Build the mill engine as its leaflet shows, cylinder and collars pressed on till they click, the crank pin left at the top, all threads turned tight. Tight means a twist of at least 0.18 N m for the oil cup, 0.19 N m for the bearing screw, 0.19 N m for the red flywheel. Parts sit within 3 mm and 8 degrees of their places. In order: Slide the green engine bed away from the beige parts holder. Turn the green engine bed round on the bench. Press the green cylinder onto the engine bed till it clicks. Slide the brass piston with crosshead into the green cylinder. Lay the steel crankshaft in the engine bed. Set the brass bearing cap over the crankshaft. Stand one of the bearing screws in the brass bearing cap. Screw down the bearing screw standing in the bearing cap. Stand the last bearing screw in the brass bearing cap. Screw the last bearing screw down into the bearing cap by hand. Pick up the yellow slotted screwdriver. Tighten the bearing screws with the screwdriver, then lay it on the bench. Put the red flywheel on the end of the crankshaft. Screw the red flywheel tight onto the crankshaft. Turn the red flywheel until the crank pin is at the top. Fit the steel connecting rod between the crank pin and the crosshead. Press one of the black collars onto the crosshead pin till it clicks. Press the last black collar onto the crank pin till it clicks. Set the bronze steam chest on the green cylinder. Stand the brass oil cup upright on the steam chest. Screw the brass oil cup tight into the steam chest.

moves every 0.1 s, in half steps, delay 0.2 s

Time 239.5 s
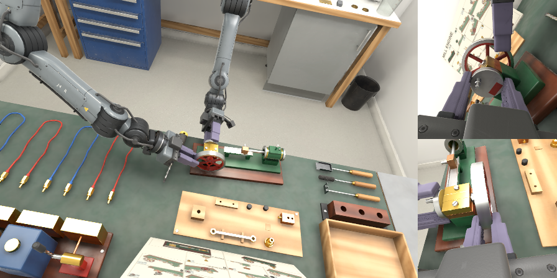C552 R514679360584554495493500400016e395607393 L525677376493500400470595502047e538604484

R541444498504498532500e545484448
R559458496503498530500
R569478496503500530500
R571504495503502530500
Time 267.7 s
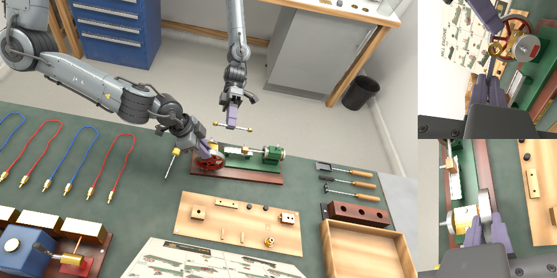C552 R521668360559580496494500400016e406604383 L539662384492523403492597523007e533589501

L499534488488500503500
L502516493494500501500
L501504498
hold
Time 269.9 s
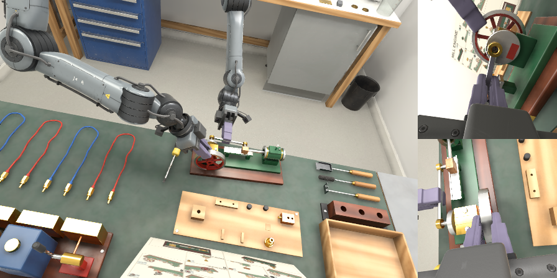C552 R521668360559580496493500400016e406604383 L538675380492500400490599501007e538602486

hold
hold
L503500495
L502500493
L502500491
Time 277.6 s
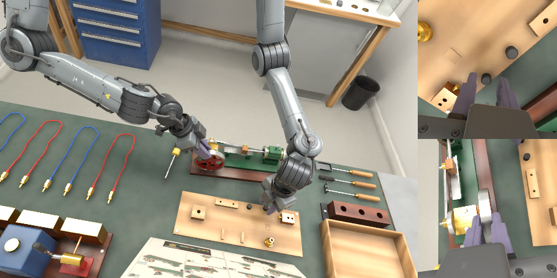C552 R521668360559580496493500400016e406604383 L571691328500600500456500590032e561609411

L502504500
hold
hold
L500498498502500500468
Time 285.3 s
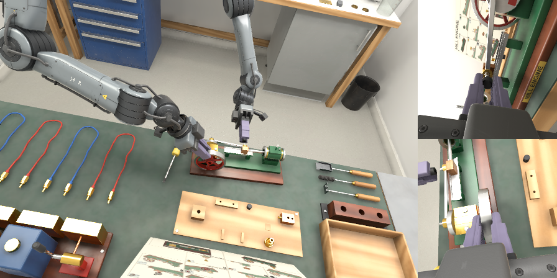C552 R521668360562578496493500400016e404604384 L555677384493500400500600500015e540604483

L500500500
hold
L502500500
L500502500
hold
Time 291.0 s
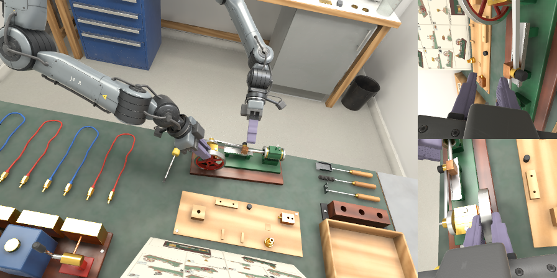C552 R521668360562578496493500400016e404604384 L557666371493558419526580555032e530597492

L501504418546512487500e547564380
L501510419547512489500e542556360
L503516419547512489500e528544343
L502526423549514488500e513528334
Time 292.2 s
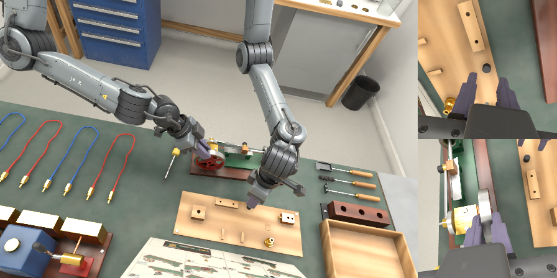C552 R521668360562578496493500400016e405604384 L558681329500600500556501583032e550613416

hold
hold
hold
L498502500
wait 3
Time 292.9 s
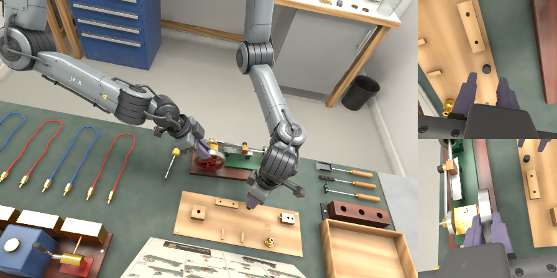C552 R521668360562578496493500400016e404604384 L558681329500600500555500583032e550613415

L500510502
L500522502
L500536502
L500544502
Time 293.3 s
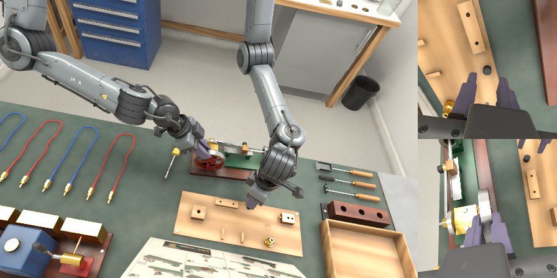C552 R521668360562578496493500400016e404604384 L558682329500600500555500583032e550613415

L500542502500502500500
L502534501
L500522502
L500512502
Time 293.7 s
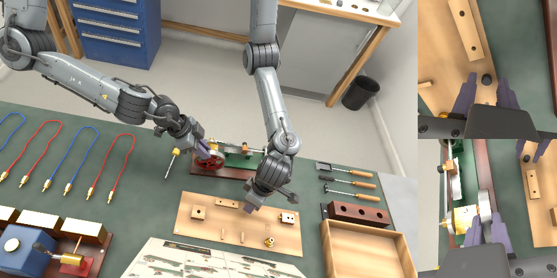C552 R521668360562578496493500400016e404604384 L558690329500600500556500583032e554612413

hold
L500502502
L499502502500500500468
hold
L500500502
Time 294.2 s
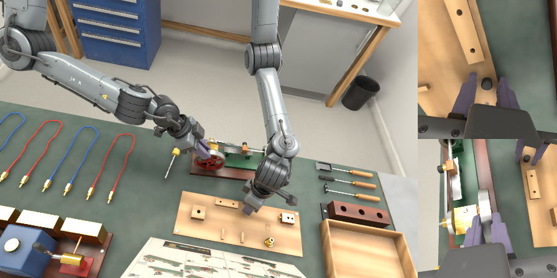C552 R521668360562578496493500400016e404604384 L558693329500600500556500583032e555611412

hold
hold
hold
hold
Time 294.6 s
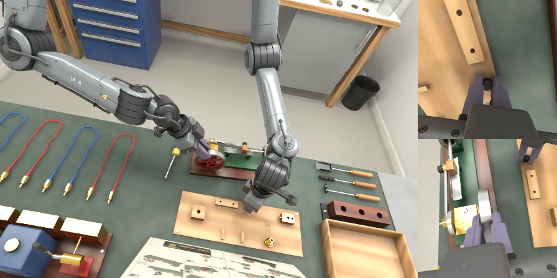C552 R521668360562578496493500400016e404604384 L558693329500600500556500583015e555611412

hold
L500494502
L501484504
L504468509494498499500
L508452517486494501500
L511442530476492504500
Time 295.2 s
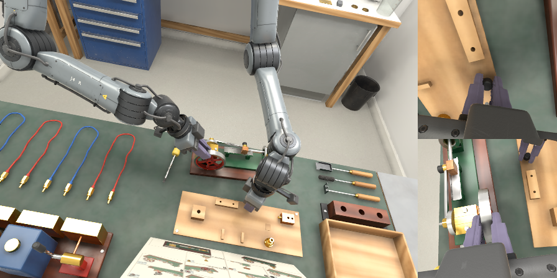C552 R521668360562578496493500400016e404604384 L558691329500600499556501583015e555611413

L513438544466488504500e474522611
L507444562460486506500e474514638
L495450573457486508500e484498654
L484458580455486509500e493480666
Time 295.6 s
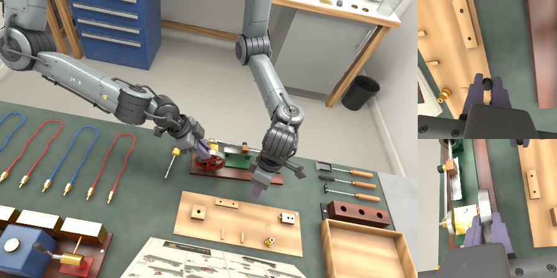C552 R521668360562578496493501400016e404604384 L560678336499598478549520585015e551616431

L477466584453486511500e490460671
L469474586452486514500e472444665
L464478587450486514500e450430650
L460486588450488514500e435424629
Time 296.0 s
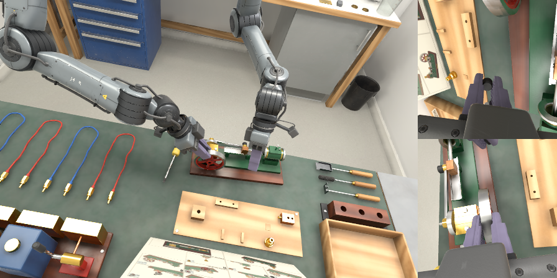C552 R521668360562578496493500400016e404604384 L556669353496585447538551577015e547612465

L457490587450488516500
L454496581450488516500
L449502578451490518500
L442510568449492521500
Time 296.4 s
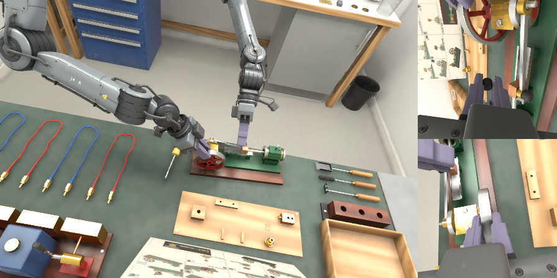C552 R521668360562578496493500400016e404604384 L547666372494559420524579556015e535597493

L438518556447494521500
L435526536449496521500
L440530517453496520500
L457526500466498514500
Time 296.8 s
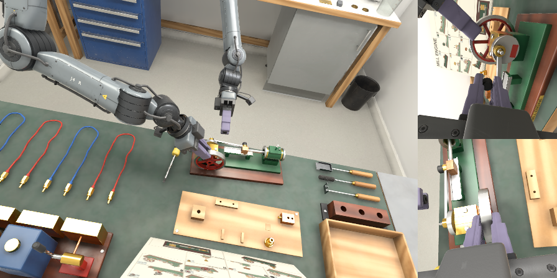C552 R521668360562578496493500400016e404604384 L534669385493524403509597523015e527590499

L473518492479500507500
L488510495
hold
hold
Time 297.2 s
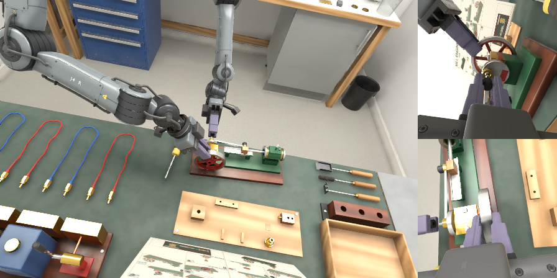C552 R521668360562578496493500400016e404604384 L526674384493500400500600500015e529598490

hold
L500500502
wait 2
L500500498499498502500
L501500496
L501500494
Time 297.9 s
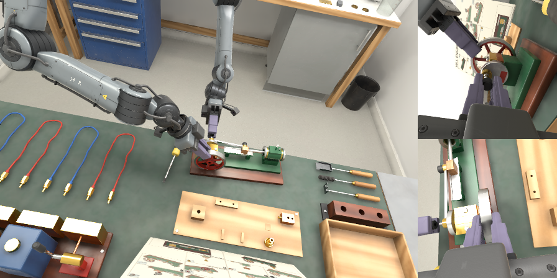C552 R521668360562578496493500400016e404604384 L526674384493501400500600501015e529599489

L500500492
L500500492
L500500492
L500498490
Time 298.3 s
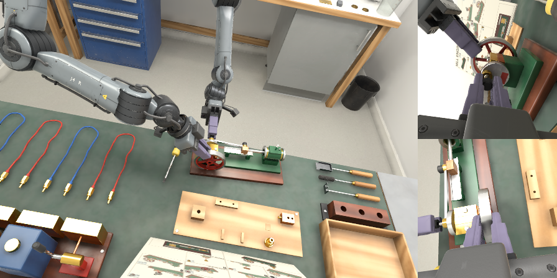C552 R521668360562578496493500400016e404604384 L526674383494500400499600500015e529600488

L500496482
L498494474
L498492467
L497492462
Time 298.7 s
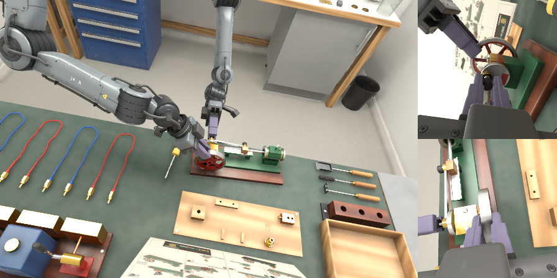C552 R521668360562578496493500400016e404604384 L526674382494501400499600501015e529600488

L496490460
hold
hold
L501496487
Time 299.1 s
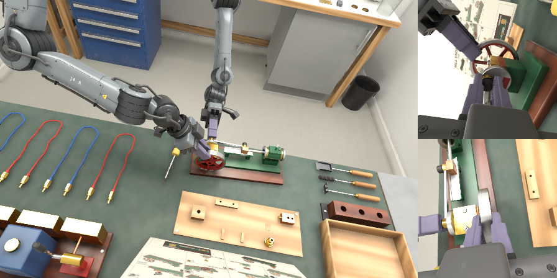C552 R521668360562578496493500400016e404604384 L525674379494501400499600501015e528601487

L502498493
L502500501
L501502506
L502502508
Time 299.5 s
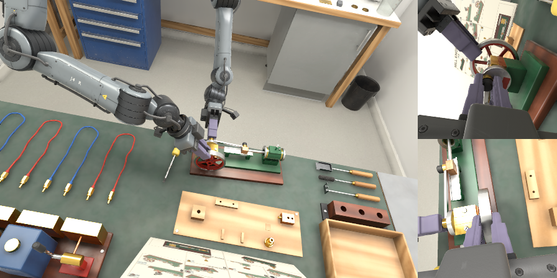C552 R521668360562578496493500400016e404604384 L525674379494501400499600501015e528601487

hold
hold
L501500504
hold
hold
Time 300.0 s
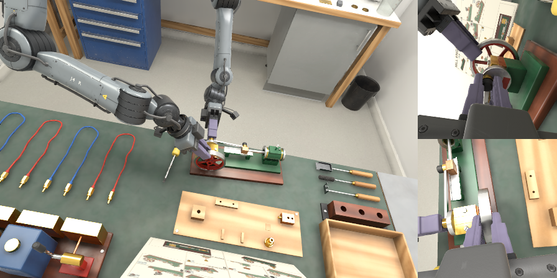C552 R521668360562578496493500400016e404604384 L525674379494500400499600500015e529601487

hold
L500500502500500500500
hold
hold
hold
L500500502500500500511
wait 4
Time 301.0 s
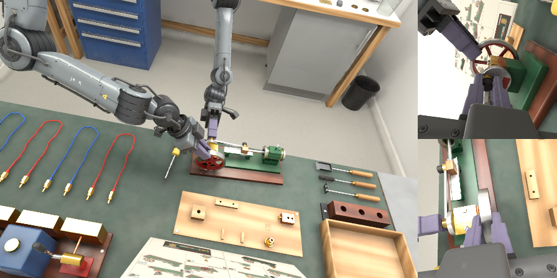C552 R521668360562578496493500400016e404604384 L525674379494501400499600501015e528600487

hold
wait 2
L502502516
L503502528
L504502532
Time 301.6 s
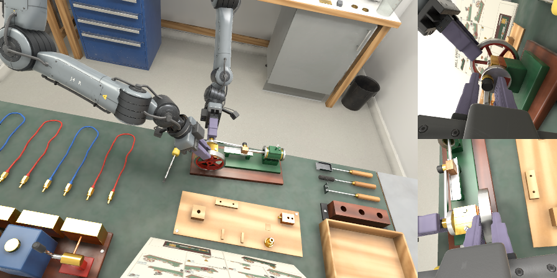C552 R521668360562578496493500400016e404604384 L525674379494500400499600500026e529601487

L502500526498500500500
R495520505 L502500516
R497516505
R499512504500500508500
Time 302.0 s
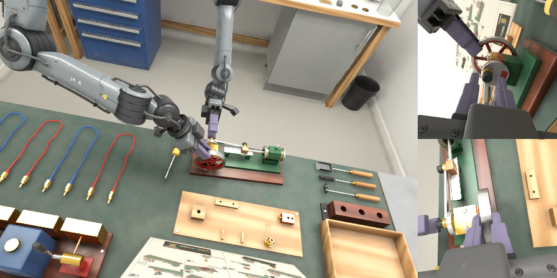C552 R521668360562578496493500400016e404604384 L526674385494500400499600500026e529599489

R500508502500500510500
R500504502 L500500502
R502502501501500506500
hold
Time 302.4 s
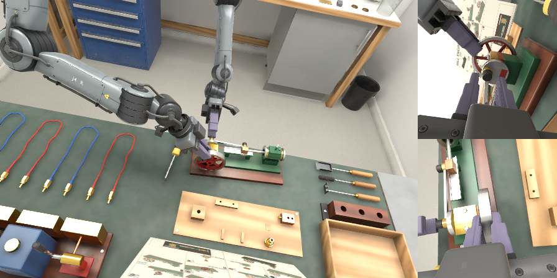C552 R521668360560580496493500400016e406604383 L526674386494500400499600500026e530599490

hold
hold
R500502500
hold
hold
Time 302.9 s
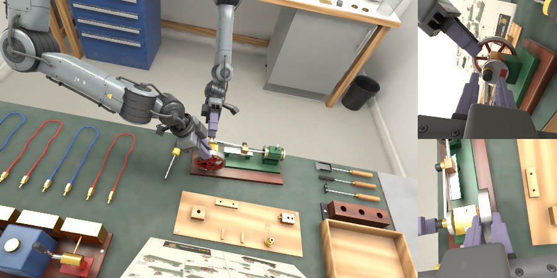C552 R521668360558582496493500400016e407604382 L526674386494500400499600500026e530599490

hold
hold
R500502502500500500511 L502500500
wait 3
R500500500
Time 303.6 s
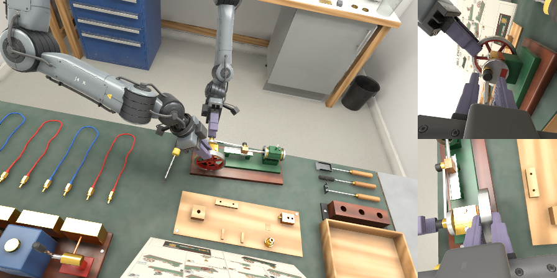C552 R521668360558582496493500400019e407604382 L526674386494500400499600500026e530599490

hold
hold
hold
R496494499 L500500500508500508532
R489486498500500502515 L500498502518496522500
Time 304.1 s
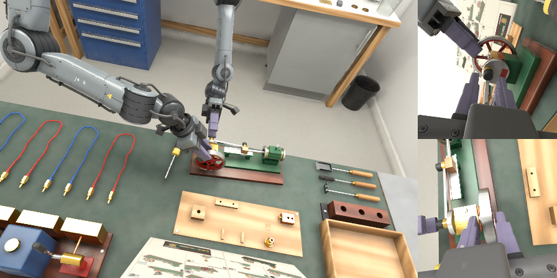C552 R521668360558582496493500400027e407604382 L526674386494500400499600500026e530599490

R477474499500504502500 L499492506531492542500
R463464501503512503500 L499486513541488558500e449446545
R444462499508522508500 L502476518549480566500e471434557
R429464495509530510500 L505468519552472570500e487430559
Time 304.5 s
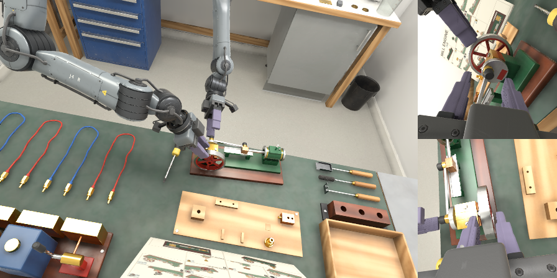C552 R518663360557582495491500400027e405603382 L526672386496516401476596516054e524594494

R414470492509536510500 L503464522552462572500e496432552
R404476493509536510500 L502462526552454570500e502440543
R401478491506534509500 L502462526551448564500e512454532
R401480489506534509500 L502464524549444558500e511470520
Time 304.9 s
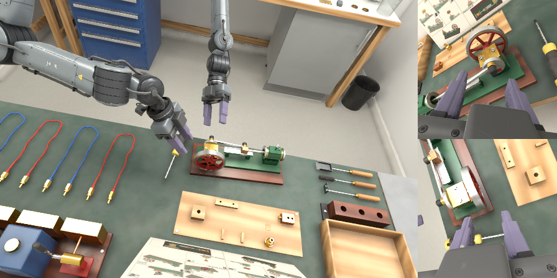C552 R501656359548587488467505406042e394602385 L527665391500551414426558534058e519580505

R399484490506534509500 L501472522545442551500e496486507
R399484490504534507500 L503478520541444542500e499506496
R397486490504534507500 L499486515532458529500e508518492
R398488488503534505500 L498494509521472518500e508520490
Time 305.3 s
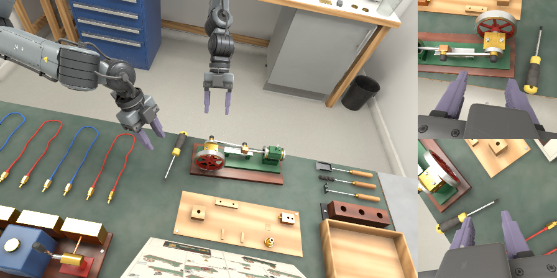C552 R479652356539590480444506418042e381598389 L528658397504579438401512508058e521572510

R398490486501534506500 L499500502510486508500
R396490488501534506500
R400492487501536504500
R400494485499536504500 L502500500
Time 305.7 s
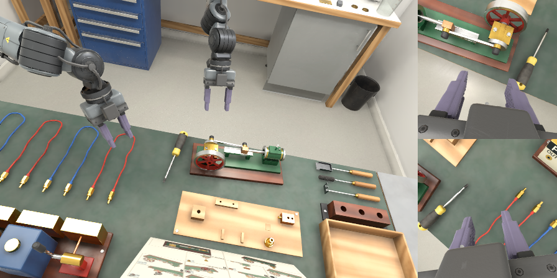C552 R456649353528592473424504435042e366591395 L527656398504587450400500491058e522575509

R400498485499536502500
R402500485497540503500
R407506481495542503500
R419514479494542501500
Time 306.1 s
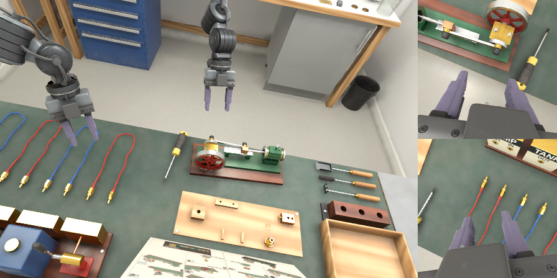C552 R436648350519592467410503456042e352580403 L527656398505587450400500491058e522575509

R440516484496536501500
R466514488496526501500
R486508493
R496504499498504500500
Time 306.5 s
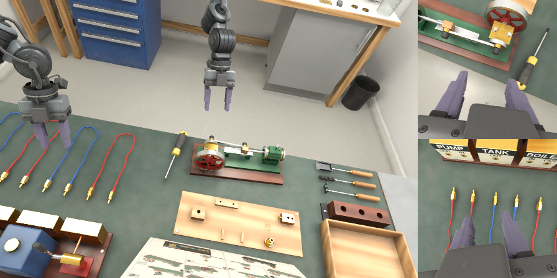C552 R418650346506591459401500487042e345573409 L527656398505587450400500491058e522575509

hold
hold
hold
hold
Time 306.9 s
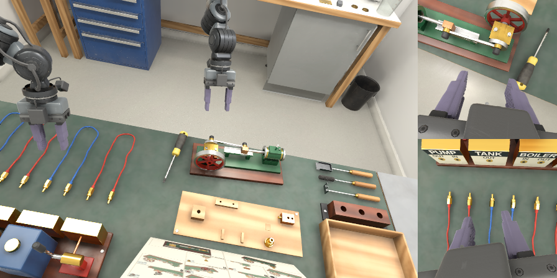C552 R417651345504591458400500491042e345572410 L527656398505587450400500491058e522575509

B500502499
B499508498
B499517496
B498527494
B498535492
B497543490
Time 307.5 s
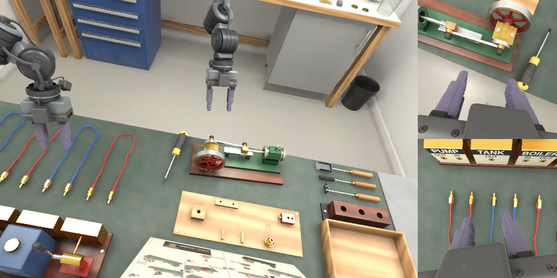C552 R419651347504591458400500491042e348572411 L530657399504587450400500492058e526575509

B497549488
B497555486
B497560485
B496564484
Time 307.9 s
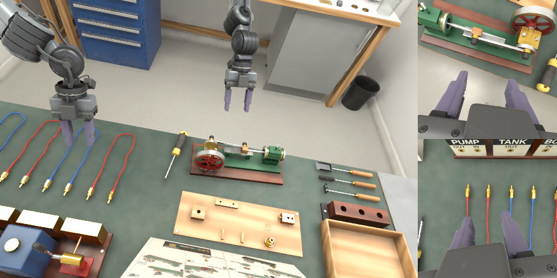C552 R435651351502591458400500494042e365572418 L547657400503587450400500495058e545575510

R502500500 B496567484
B496568483
B496568483
L498500500 B496568483
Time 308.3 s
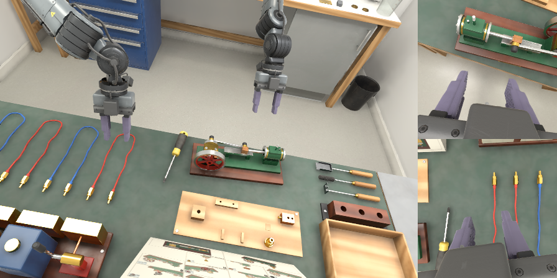C552 R458651357500591458400500499042e392573427 L573657401500587450400500500058e576575511

B496565484
B496562485
B497557486
B497551487
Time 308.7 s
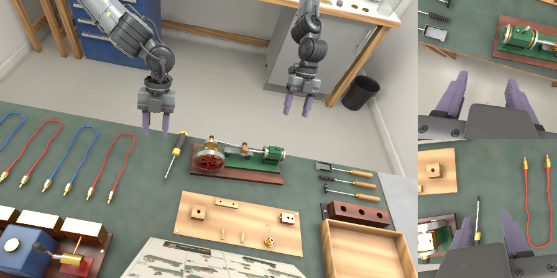C552 R484651363498591458400500504042e421573436 L600656400498587450400500505058e609575510

B497545489
B497538491
B498530493
B499521495
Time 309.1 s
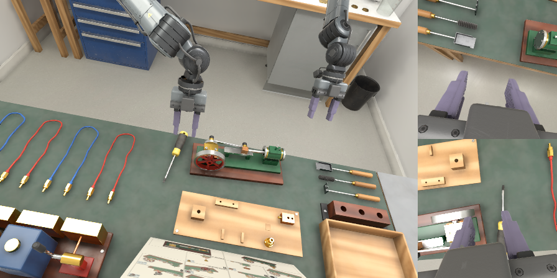C552 R504651366496591458400500508042e444573442 L621656399496587450400500509058e635575508

B499512497
hold
hold
hold
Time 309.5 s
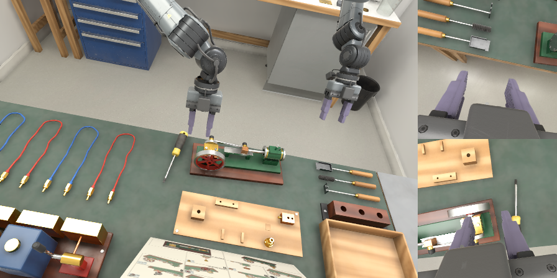C552 R513651367496591458400500510042e454573444 L631656398495586450401500510058e646575507

hold
hold
hold
hold
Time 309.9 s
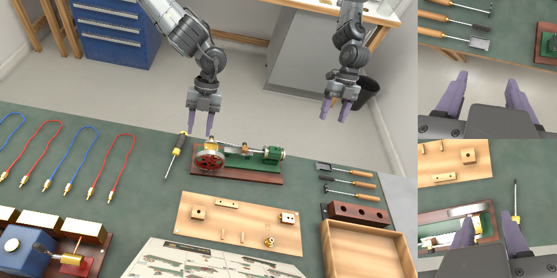C552 R512651367496591458400500510042e454573444 L630656398495587450401500510058e646575507

L495502497
L488504493501500504500
L478506485500502508500
L468510477500502510500
L456512472503502512500
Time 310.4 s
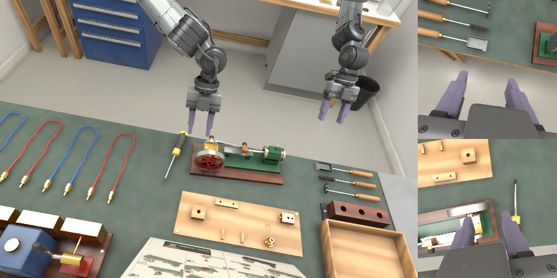C552 R512651367496591458400500510042e454573444 L629657397493587450401498511058e646576507

L446512466504504516500e502546467
L441512459504506516500e507552459
L436514456506506515500e502556450
L430512451506508517500e498558443
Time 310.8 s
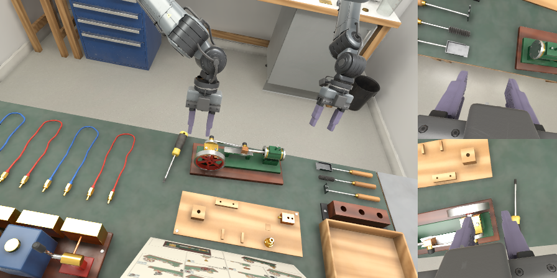C552 R512651367496591458400500510042e454573444 L619660390483586452402488513058e645584501

L431510447508508517500e498560435
L431506445510508514500e497560427
L432502442511510510500e495558419
L436500441510510508500e493554411
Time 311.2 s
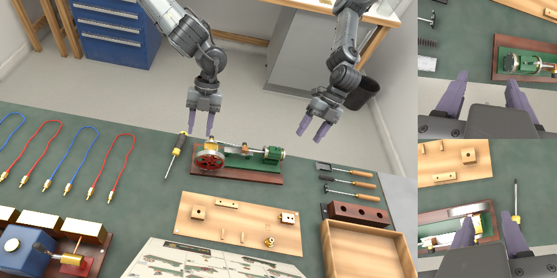C552 R512651367496591458400500510042e454573444 L604662378471586458404476517058e645597489

L444498438511508503500e492548407
L452494438512508499500e490542401
L460490436511508495500e490536400
L470486435509506494500e490528400
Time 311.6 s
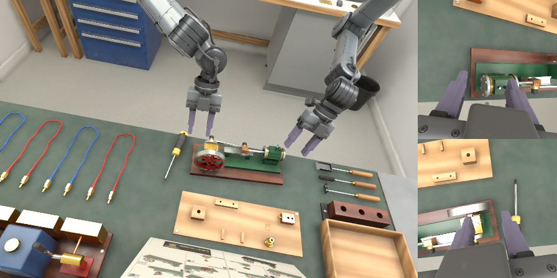C552 R512651367496591458400500510042e454573444 L591662365465588467407470521058e645609469

L478482433508504490500e490520400
L488478433507502486500e490512400
L492474434504500485500e489506404
L501472436504498485500e490500410
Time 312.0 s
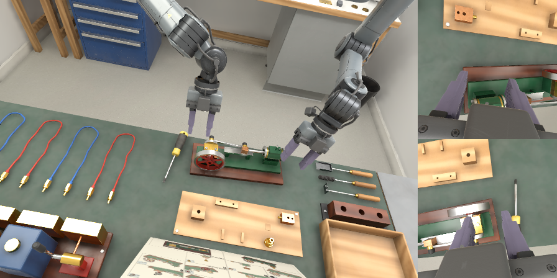C552 R512651367496591458400500510042e454573444 L585659350470592475406475523058e644616447

L506470439502496483500e491496414
L508470440500496484500e493492421
L510470448500496484500e494488432
L511470454499496486500e494486442
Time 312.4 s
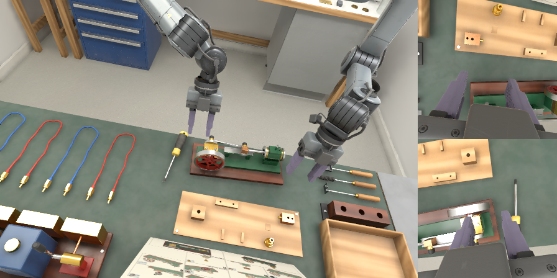C552 R512651367496591458400500510042e454573444 L585653336482596476403487520058e642616426

L511474460497494488500
L511478469498494490500
L509484479498498492500
L505490486499500496500
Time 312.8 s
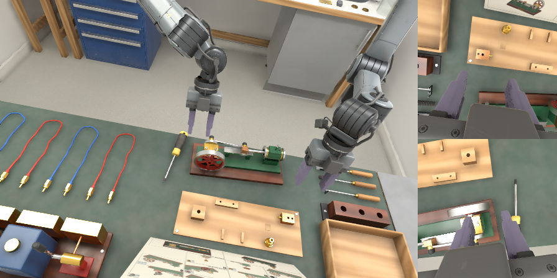C552 R512651367496591458400500510042e454573444 L588647326493597475401497517058e641613413

hold
hold
hold
hold
